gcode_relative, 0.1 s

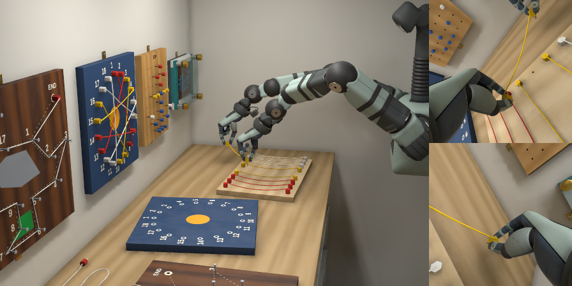R 712 -67 912, 0 0 -100, 97 26 0, 2, tips 12 29 104, 13 49 105, 5 38 53, -8 36 47. L 604 106 908, 0 0 -100, -100 1 0, 2, tips 12 -29 104, 13 -49 105, 5 -38 53, -9 -36 47. Base. Camera 261 1917 1482, 24 -93 -27, -97 -24 -1

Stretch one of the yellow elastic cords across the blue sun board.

T1 G91 G1 X0.9 Y-5.4 Z0.3 A0.0 B0.0 C-1.0 S0.0
T2 G91 G1 X18.4 Y0.7 Z0.0 A0.0 B0.0 C-2.2 S0.0
